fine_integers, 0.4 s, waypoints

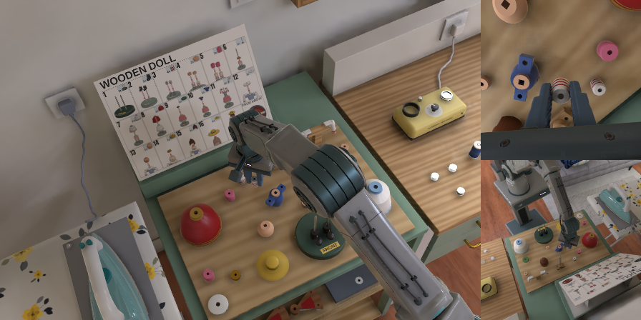R 659 -5 106, 0 0 -100, 84 55 0, 20. Camera 71 355 1201, 50 -28 -82, -60 -79 -10
65931,-453,10609,-14916,-27629,4,1991

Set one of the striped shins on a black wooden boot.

52194,-5493,18774,-14152,-27906,96,1495
